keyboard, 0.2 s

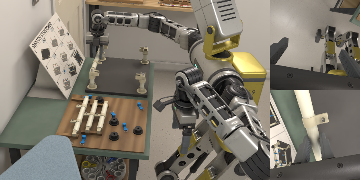R -148 817 1616, 0 100 0, 100 0 -8, 20. L 176 697 850, 0 100 0, -11 0 99, 110. Base. Camera 920, 3 53 85, 100 -5 0

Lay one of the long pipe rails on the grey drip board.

R> r1 z15
